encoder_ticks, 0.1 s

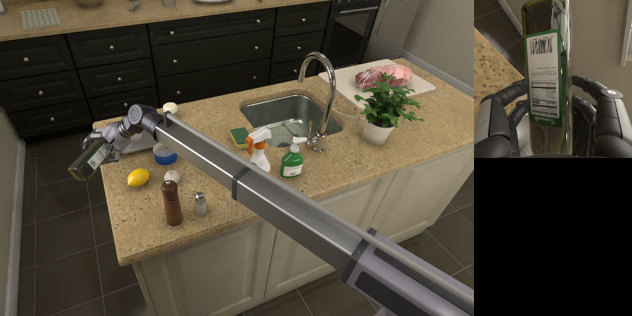R joints -70 296 292 37 -54 -43, 350 1181 86, -25 71 -65, -8 66 75, 58, tips 18 -38 146, 18 36 146, -18 35 146, -18 -34 146. Torso joints 827. Camera -275 436 856, 69 25 -68, 36 -93 3
1250,296,292,2464,1432,1556,58,18,-38,146,18,36,146,-18,35,146,-18,-34,146,827

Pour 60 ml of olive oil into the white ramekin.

1251,295,291,2467,1433,1555,43,18,-5,136,18,-11,127,-18,-11,127,-18,11,128,827
